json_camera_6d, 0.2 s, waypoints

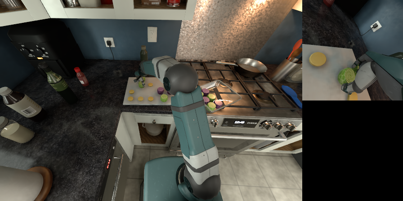R -78 -141 867, 13 57 81, -55 -64 54, 39, tips 16 10 124, 15 84 125, 6 44 74. Base. Head 0 50. Camera 1539, 0 -64 -77
{"arm": {"position": [-0.078, -0.141, 0.867], "rotation": [-0.826, 0.517, -0.227, -0.549, -0.641, 0.536], "gripper": 0.039, "thumb": [0.016, 0.010, 0.124], "index": [0.015, 0.084, 0.125], "middle": [0.006, 0.044, 0.074]}, "base": [0.000, 0.000, 0.000], "head": [0.002, 0.873]}

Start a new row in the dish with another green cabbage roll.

{"arm": {"position": [-0.078, -0.134, 0.876], "rotation": [-0.826, 0.517, -0.226, -0.548, -0.641, 0.537], "gripper": 0.039, "thumb": [0.015, 0.010, 0.124], "index": [0.015, 0.084, 0.125], "middle": [0.006, 0.044, 0.073]}, "base": [0.000, 0.000, 0.000], "head": [0.002, 0.873]}
